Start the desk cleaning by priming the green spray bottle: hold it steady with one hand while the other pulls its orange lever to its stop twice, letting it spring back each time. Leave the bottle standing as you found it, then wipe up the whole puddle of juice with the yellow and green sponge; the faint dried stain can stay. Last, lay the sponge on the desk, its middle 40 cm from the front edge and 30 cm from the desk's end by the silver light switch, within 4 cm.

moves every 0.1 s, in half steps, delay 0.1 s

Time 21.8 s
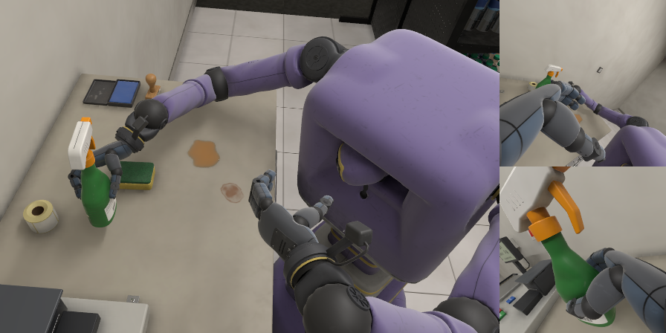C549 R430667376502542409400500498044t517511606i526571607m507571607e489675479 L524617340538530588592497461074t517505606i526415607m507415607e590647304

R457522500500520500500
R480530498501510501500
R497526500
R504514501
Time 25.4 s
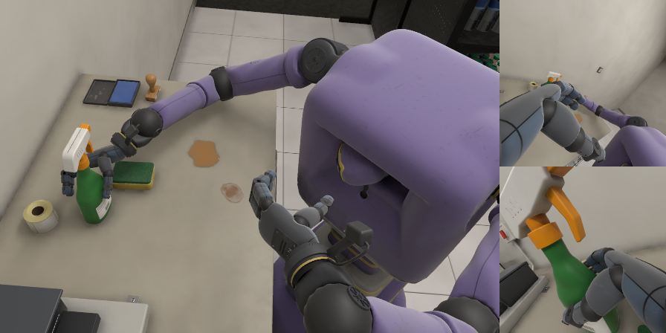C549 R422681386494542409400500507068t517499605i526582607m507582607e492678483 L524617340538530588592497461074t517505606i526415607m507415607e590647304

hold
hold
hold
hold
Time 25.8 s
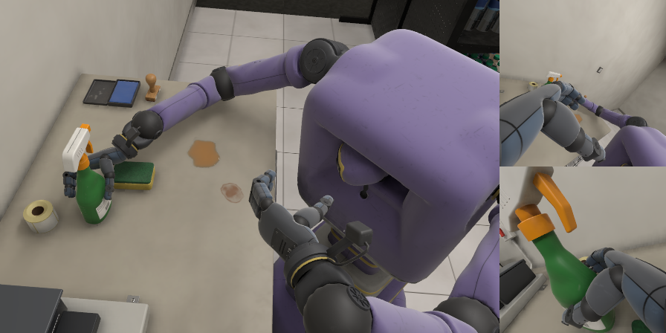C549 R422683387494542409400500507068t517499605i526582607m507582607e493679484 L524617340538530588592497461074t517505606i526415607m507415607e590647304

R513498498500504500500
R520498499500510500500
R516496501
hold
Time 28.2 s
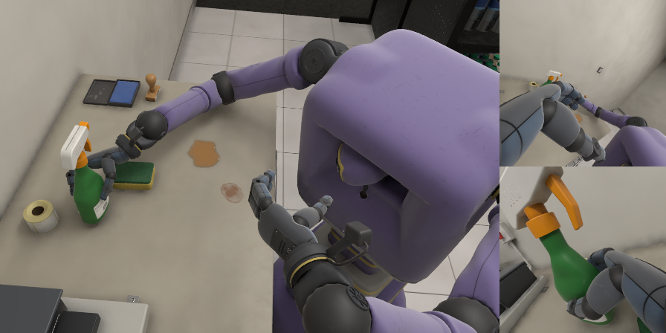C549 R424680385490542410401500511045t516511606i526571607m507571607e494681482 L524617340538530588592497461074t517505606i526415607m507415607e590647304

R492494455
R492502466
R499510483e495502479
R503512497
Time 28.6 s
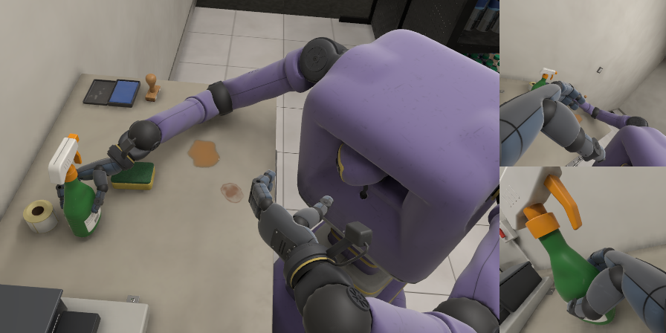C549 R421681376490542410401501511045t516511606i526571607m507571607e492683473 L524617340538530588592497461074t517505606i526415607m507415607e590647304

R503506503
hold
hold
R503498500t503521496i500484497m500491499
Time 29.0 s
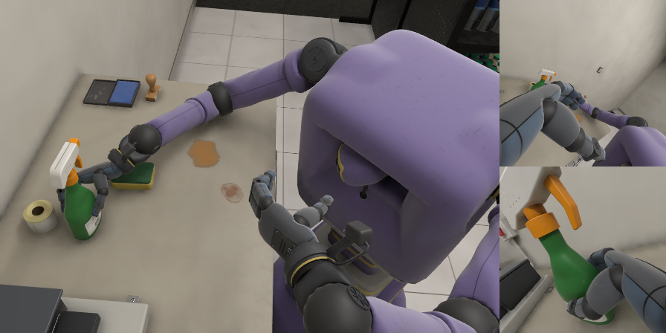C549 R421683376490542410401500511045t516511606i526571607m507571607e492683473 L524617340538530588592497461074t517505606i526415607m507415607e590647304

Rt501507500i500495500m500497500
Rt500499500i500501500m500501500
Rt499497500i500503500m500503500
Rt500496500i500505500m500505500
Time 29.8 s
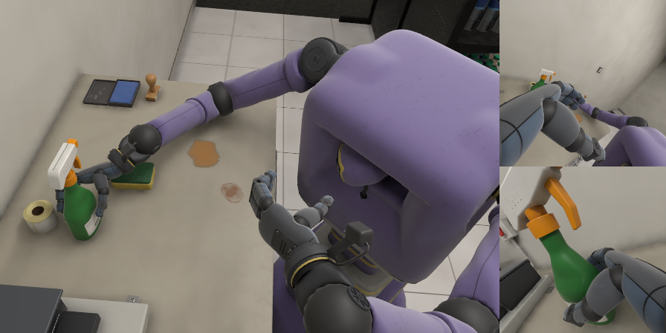C549 R421683376490542410401500511065t516501606i526581606m507581606e492683473 L524617340538530588592497461074t517505606i526415607m507415607e590647304

hold
Rt500501500
hold
hold
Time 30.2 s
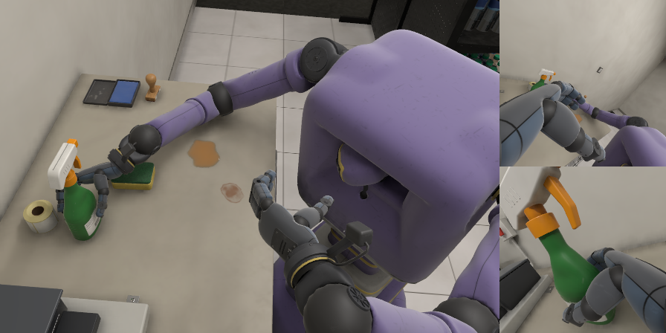C549 R421683376490542410401500511063t517501606i526579607m507579607e492683473 L524617340538530588592497461074t517505606i526415607m507415607e590647304

R506484527t500488499i500512500m500512500
R510470555i500513500m500513500
R511462574
R513462579501498501500 L504498501
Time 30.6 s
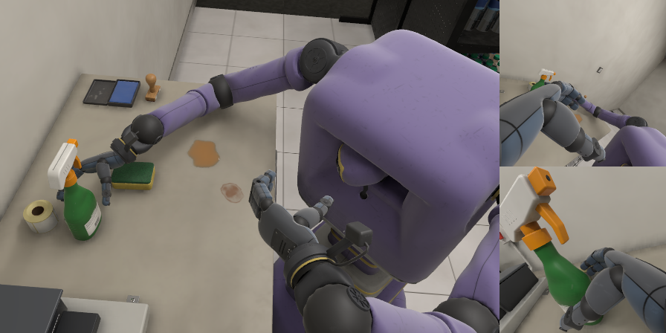C549 R422679383490542410401500511083t517491605i526590607m507590607e492681478 L524617340538530588592497461074t517505606i526415607m507415607e590647304

R514466580507494507500
R516474578513488512500
R519484568519482517500
R522492557524480518500
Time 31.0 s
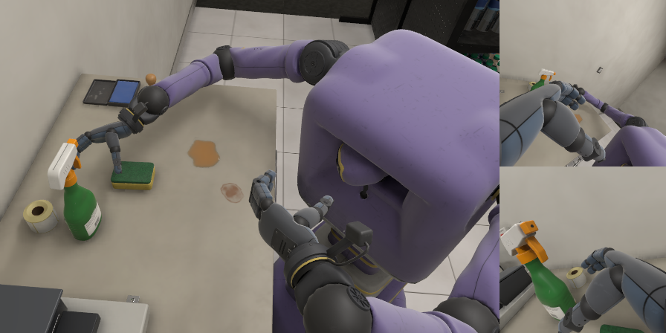C549 R425673400492548412400493505083t517489604i526592607m507592607e494670497 L524618340538530588592497461074t517505606i526415607m507415607e590647304

R521494548525480520500
R520496547524478521500
R521498548524478521500
R523498550524480521500
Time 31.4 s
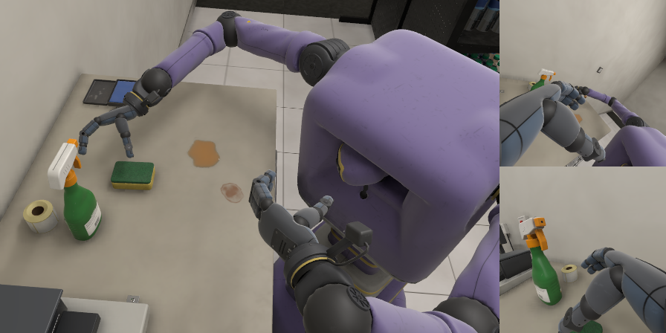C549 R429673411497562422403478486083t517489604i526592607m507592607e496650508 L524618340538530588592497461074t517505606i526415607m507415607e590647304

R524498548524480521500
R524496548524480521500
R524496545524480521500
R525496541522480520500
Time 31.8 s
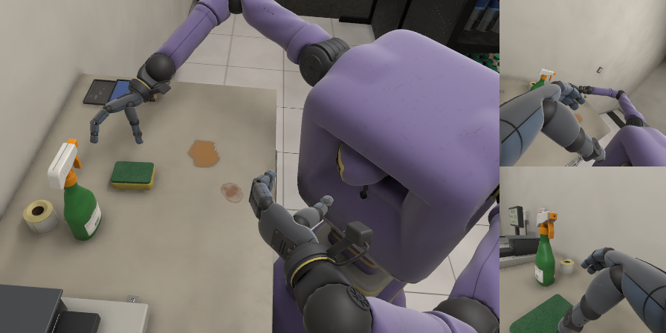C549 R432674421496575434412466467083t517489604i526592607m507592607e500627512 L524618340538530588592497461074t517505606i526415607m507415607e590647304

R525498535524478518500
R523498528525478520500
R522498520524480521500
R521498513524480521500
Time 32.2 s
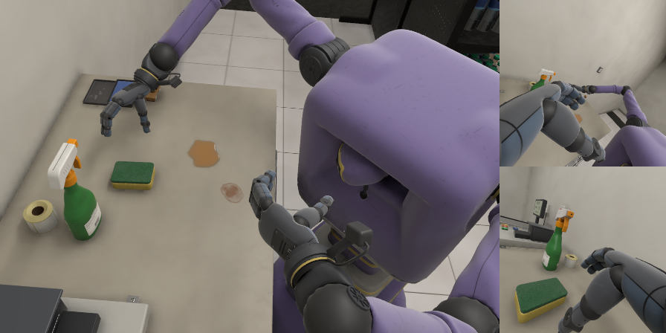C549 R437674428493585447424461448083t517489604i526592607m507592607e503612510 L524618340538530588592497461074t517505606i526415607m507415607e590647304

R520498505524480521500
R521498497524480521500
R521498492524478521500
R521498489525478520500
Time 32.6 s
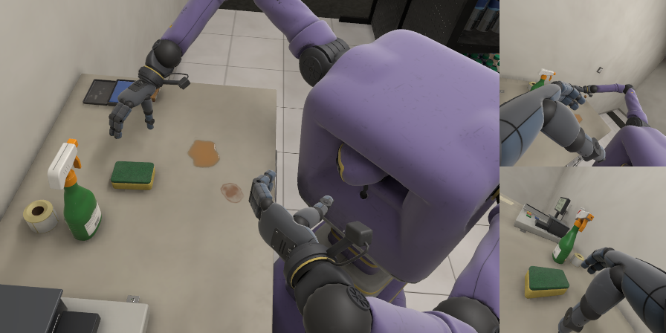C549 R440675429486591461440461430083t517489604i526592607m507592607e505607508 L524618340538530588592497461074t517505606i526415607m507415607e590647304

R519500485525480520500
R519500479524480521500
R520498475524480521500
R520498472524480521500
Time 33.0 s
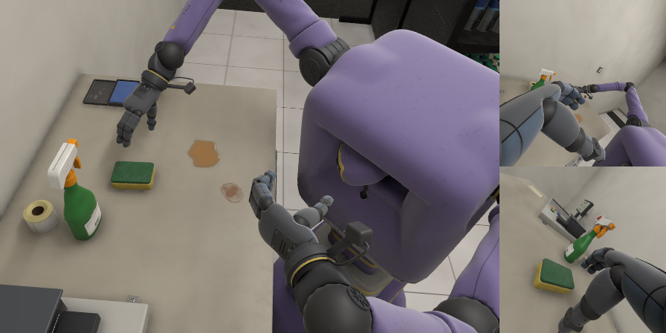C549 R443676426476594476458467415083t517489604i526592607m507592607e504603504 L524618340538530588592497461074t517505606i526415607m507415607e590647304

R520500469524478521500
R520500469524478521500
R518500468524480521500
R518500468524480521500
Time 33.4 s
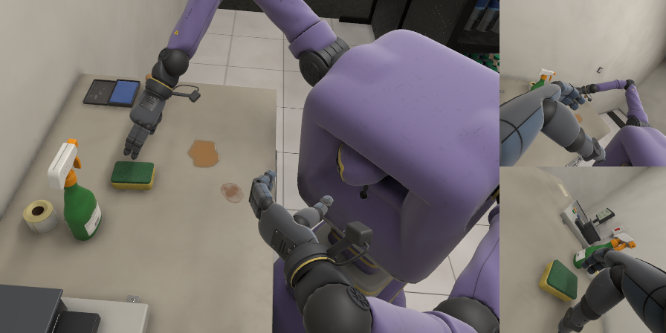C549 R447676420463592488477478405083t517489604i526592607m507592607e502599498 L524618340538530588592497461074t517505606i526415607m507415607e590647304

R520500469522480520500
R520500472521480519500
R516498476519484517500
R513498479516486515500
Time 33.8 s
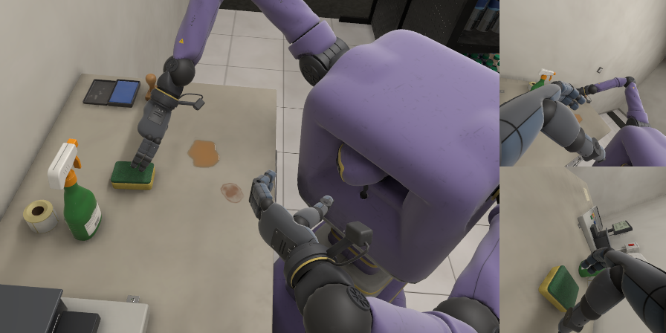C549 R450677413451587497493493401083t517489604i526592607m507592607e500594490 L524618340538530588592497461074t517505606i526415607m507415607e590647304

R510498485510490509500
R508498491506494508500
hold
hold
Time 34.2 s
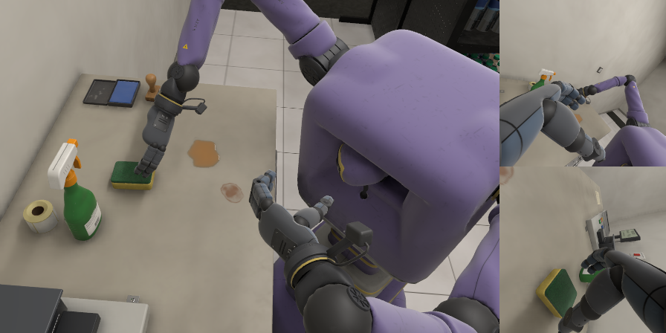C549 R451677410444583500500500400083t517489604i526592607m507592607e499592485 L524618340538530588592497461074t517505606i526415607m507415607e590647304

hold
R491516495
R481534488
R477542490
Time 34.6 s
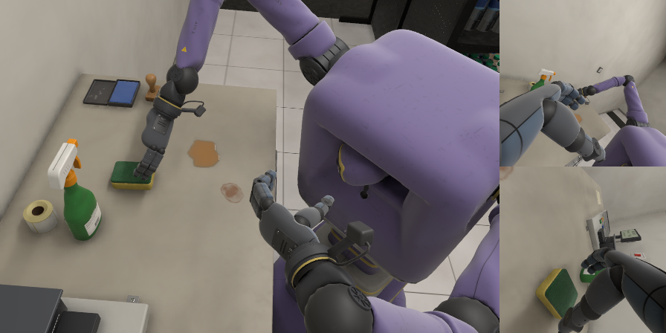C549 R450680410445583500500500400083t517489604i526592607m507592607e498593485 L524617340538530588592497461074t517505606i526415607m507415607e590647304

R480536493500498500500
R481532497
R480530498
R483526498
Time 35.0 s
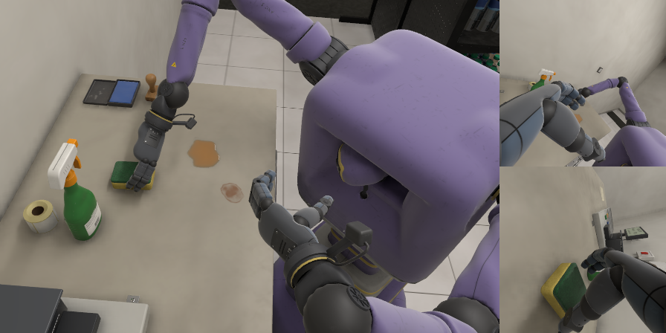C549 R444689408445583500500500400083t517489604i526592607m507592607e491602483 L524617340538530588592497461074t517505606i526415607m507415607e590647304

R487520499
R494510500
hold
R504496501
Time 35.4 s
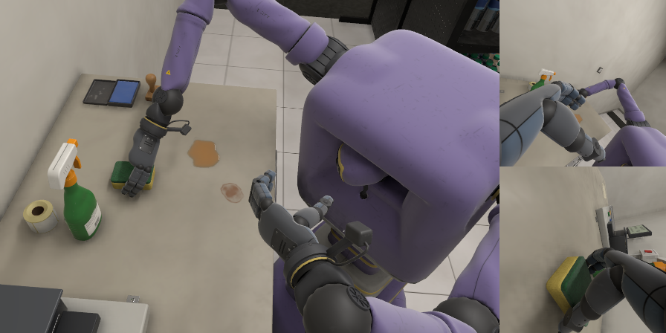C549 R441693408445583500500500400083t517489604i526592607m507592607e488607483 L524618340538530588592497461074t517505606i526415607m507415607e590647304

hold
hold
hold
Rt500516502i500488500m500488500
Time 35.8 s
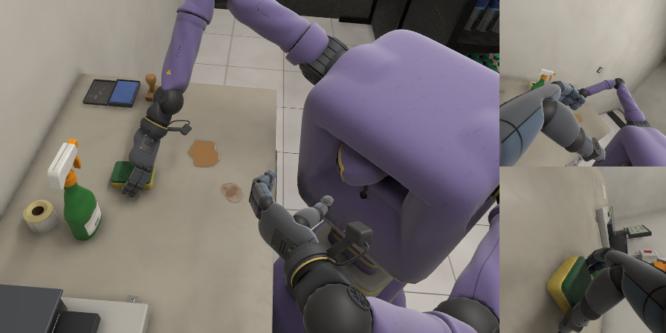C549 R441693408445583500500500400083t517489604i526592607m507592607e488607483 L524618340538530588592497461074t517505606i526415607m507415607e590647304

hold
Rt500515501i500489500m500489500
Rt500509500i500489500m500489500
Rt500503500i500491500m500491500
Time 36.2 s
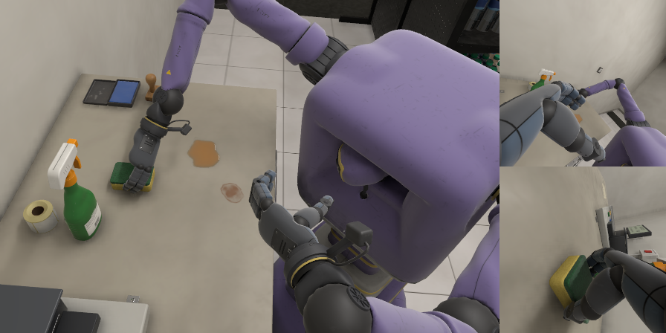C549 R441693408445583500500499400062t517504606i526581607m507581607e488607483 L524618340538530588592497461074t517505606i526415607m507415607e590647304

Rt500504500i500496500m500496500
Ri500496500m500496500
Rt500503500i500499500m500500499
Rt500506500i500496499m500498499
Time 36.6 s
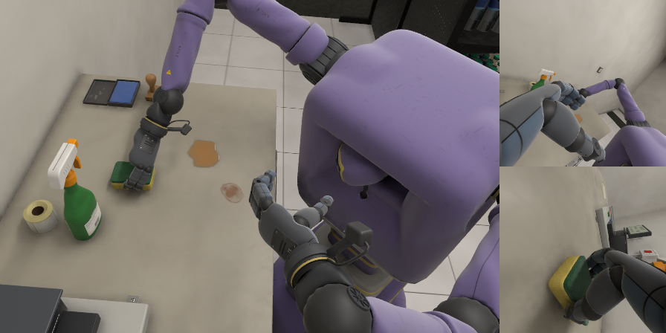C549 R441693408445583500500499400056t517505606i526576607m507576607e488607483 L524618340538530588592497461074t517505606i526415607m507415607e590647304

Rt500510500i500493499m500497499
Rt500511500m500496500
Rt501510500i500492500m500496500
Rt501509499m500496500
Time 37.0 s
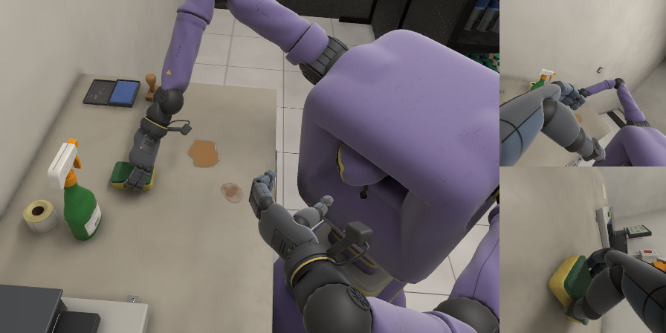C549 R441693408445583500500499400050t517509606i526574606m507574606e488607483 L524618340538530588592497461074t517505606i526415607m507415607e590647304

Rt501509499i500492499m500496500
Rm500496500
Rt500506499
R501484501t500503500i500496500
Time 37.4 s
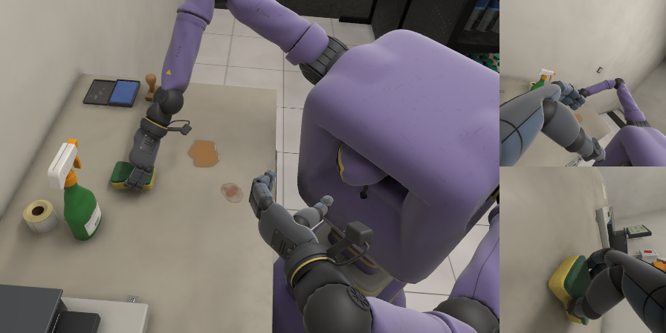C549 R441693408445583500500500400044t517512606i526571606m507571606e488607483 L524618340538530588592497461074t517505606i526415607m507415607e590647304

R501458501
R507444507500494500500t500502500i500497500m500498500
R518450516500484500500i500498500
R526466525500474500500t500502500m500498500
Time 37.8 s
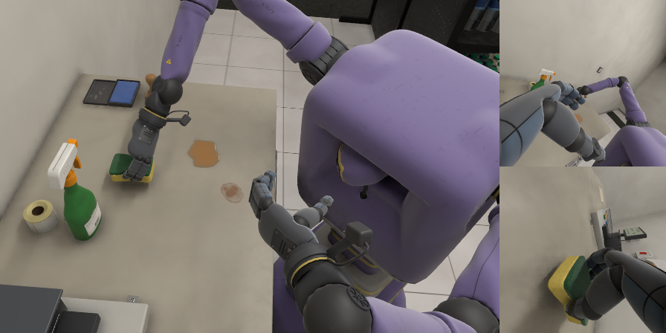C549 R442685409445583497504499400047t517509606i526571607m507571607e492601483 L524618340538530588592497461074t517505606i526415607m507415607e590647304

R530486532503466500500
R533498535501464499500
R534502533500464500500m500498500
R534502533500464500500
